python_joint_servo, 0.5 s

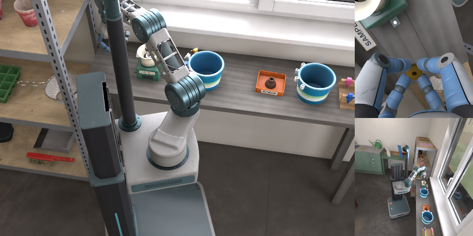R joints -56 -63 40 67 0 72 -57, -80 560 133, 0 0 -100, -100 8 0, 22, tips 0 -19 156, 20 0 157, 0 22 157, -20 0 157. Torso joints 518. Base. Camera -66 -921 1494, 11 61 -79, 98 -19 -1
arm.servo_j([-0.979, -1.096, 0.699, 1.177, 0.005, 1.260, -0.991])
arm.gripper.move(0.022)
arm.move_thumb(0.000, -0.019, 0.156)
arm.move_index(0.020, 0.000, 0.157)
arm.move_middle(0.000, 0.022, 0.157)
arm.move_ring(-0.020, 0.000, 0.157)
torso.move(0.518)
base.move(0.000, 0.000, 0.000)

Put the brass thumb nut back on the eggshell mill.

arm.servo_j([-0.821, -1.171, 0.564, 1.247, -0.012, 1.328, -1.885])
arm.gripper.move(0.007)
arm.move_thumb(0.000, 0.012, 0.134)
arm.move_index(-0.025, 0.000, 0.118)
arm.move_middle(0.000, -0.024, 0.118)
arm.move_ring(0.026, 0.000, 0.117)
